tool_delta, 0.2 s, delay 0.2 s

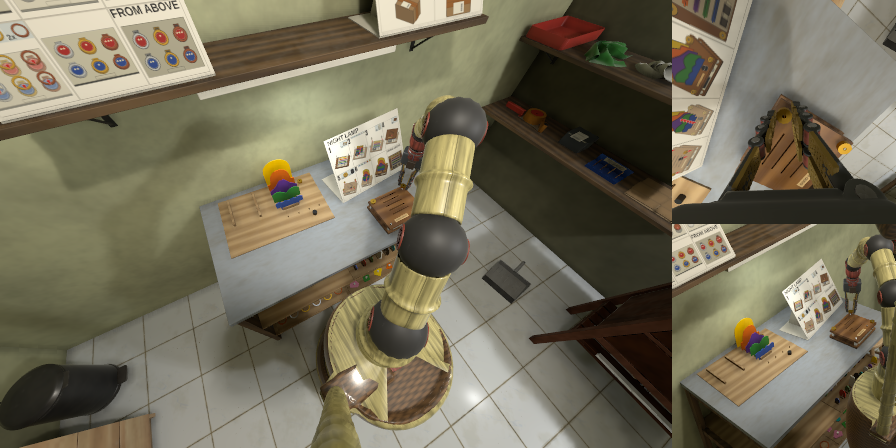R 317 780 714, 0 100 1, 90 0 -44, 24. Base. Camera 874, 0 85 53, 100 0 0

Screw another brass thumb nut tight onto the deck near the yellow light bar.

R500500508500500500477
